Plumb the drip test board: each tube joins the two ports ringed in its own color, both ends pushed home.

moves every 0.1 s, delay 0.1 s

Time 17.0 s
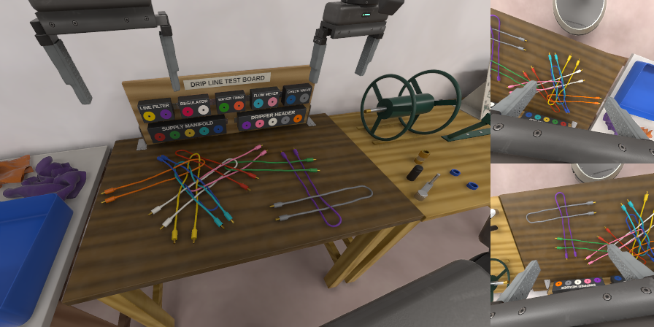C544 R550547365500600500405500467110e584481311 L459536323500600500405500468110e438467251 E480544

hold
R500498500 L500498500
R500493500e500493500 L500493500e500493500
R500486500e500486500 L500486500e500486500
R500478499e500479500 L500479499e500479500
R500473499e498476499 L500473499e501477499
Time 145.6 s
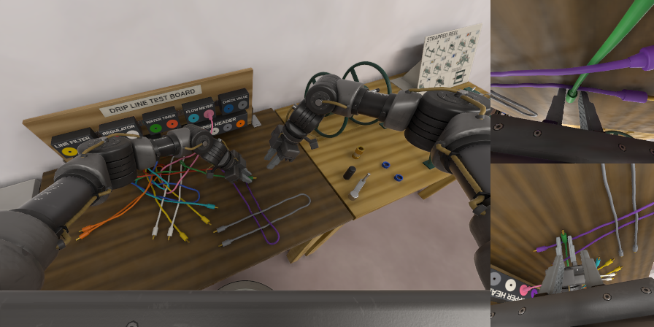C555 R519648356458591493516500401028e594570324 L505679360557582503496500600014e424595320 E500554

hold
hold
hold
hold
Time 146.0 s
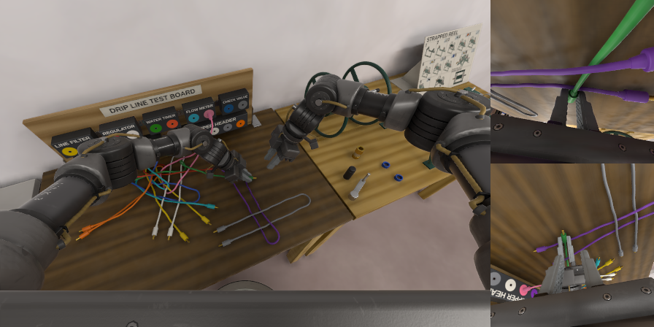C555 R519648356458591493516500401028e594570324 L505679360557582503496500600014e424595320 E500554

L500499501
L498491506500499500500
L496481513500497500500
L493475526500490500500e494484507
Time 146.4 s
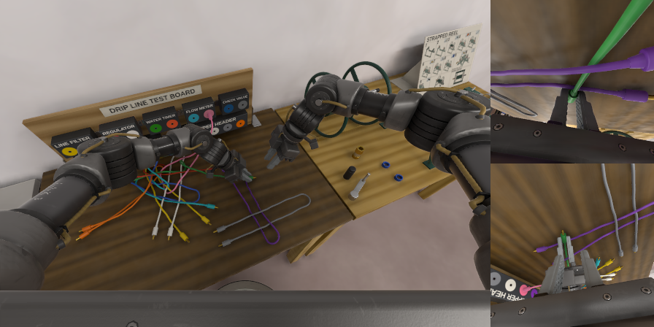C555 R519648356458591493516500401028e594569323 L505677361557582503495500600014e423594320 E500554

L491475536500484500500
L489478541500480500500
L489479541500479500500
L488474536500478500500
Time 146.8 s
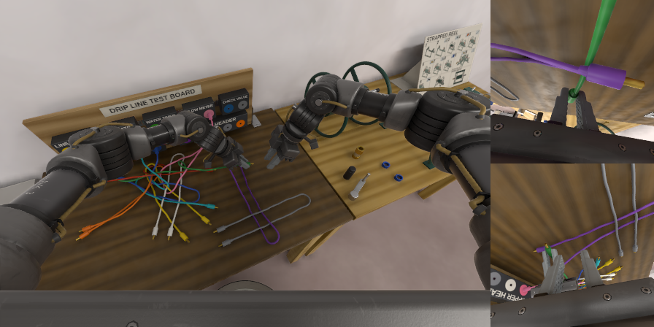C555 R519648356458591493516500401028e594570324 L501668375555582514474500597014e422589323 E500554

L485466531501479500500
L482454520501481500500
L479447509501484500500
L474445499500486499500e464477500
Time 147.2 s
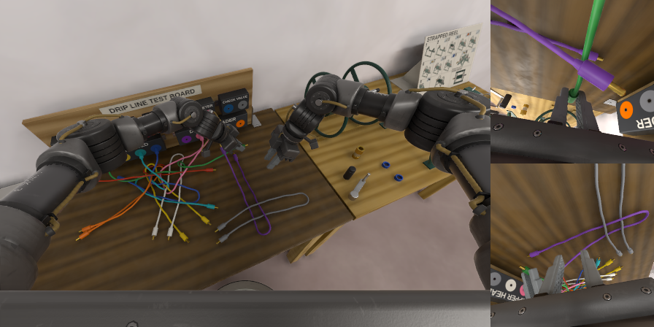C555 R519648356458591493516500401028e594570323 L496657385550582528452500588014e418585323 E500554

L468449493500487499500e460476497
L460457488500486499500
L453465485501484499500
L447474483501483499500
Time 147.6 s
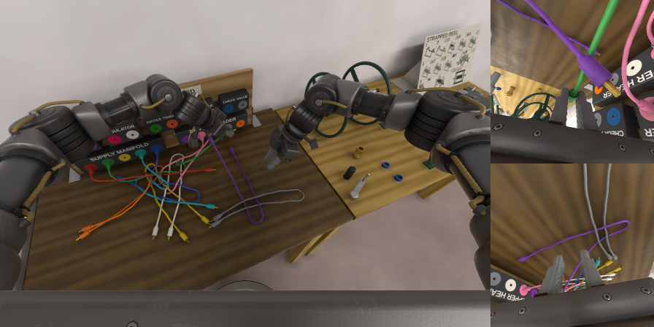C555 R519648356458591493516500401028e594570323 L482636382544581539434500575014e398576321 E500554

L444480483501482499500
L446486485500481500500
L451491488500480500500
L458497492500479500500
